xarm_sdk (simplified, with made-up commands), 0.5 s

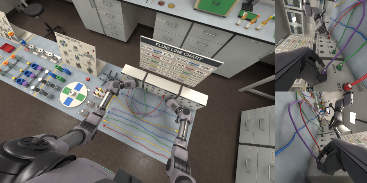R 553 -119 59, 66 12 -74, 6 97 22, 0, tips 12 37 124, 21 58 125, 5 45 63, -12 43 56, -28 40 51. L 558 206 126, 74 -3 -67, -16 96 -22, 11, tips 15 -28 124, 22 -64 126, 5 -44 74, -11 -40 66, -27 -38 59. Base. Camera 211 23 925, 33 15 -93, 42 -91 0
right.set_servo_cartesian([552.5, -118.8, 58.7, 163.5, 39.6, 165.7])
right.set_gripper_position(0)
right.move_thumb(11.6, 36.7, 123.8)
right.move_index(21.4, 57.5, 124.5)
right.move_middle(5.0, 44.9, 62.8)
right.move_ring(-11.8, 43.2, 55.6)
right.move_little(-27.7, 40.1, 50.6)
left.set_servo_cartesian([558.4, 205.9, 126.2, -161.8, 44.8, -157.6])
left.set_gripper_position(94)
left.move_thumb(14.6, -28.4, 124.3)
left.move_index(22.0, -64.3, 126.0)
left.move_middle(5.0, -43.7, 74.1)
left.move_ring(-11.3, -40.1, 65.7)
left.move_little(-27.0, -37.6, 59.2)
base.move(0.0, 0.0, 0.0)

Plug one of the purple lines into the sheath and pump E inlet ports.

right.set_servo_cartesian([543.9, -119.0, 58.2, 163.5, 39.7, 165.7])
right.set_gripper_position(1)
right.move_thumb(19.1, 49.0, 119.6)
right.move_index(20.4, 46.4, 120.5)
right.move_middle(5.0, 44.9, 61.8)
right.move_ring(-11.6, 43.3, 55.6)
right.move_little(-27.5, 40.2, 50.5)
left.set_servo_cartesian([558.6, 206.0, 126.3, -161.8, 44.8, -157.6])
left.set_gripper_position(92)
left.move_thumb(14.7, -28.5, 124.3)
left.move_index(21.8, -64.3, 126.0)
left.move_middle(5.0, -43.7, 74.2)
left.move_ring(-11.5, -40.6, 65.5)
left.move_little(-27.4, -38.0, 59.5)
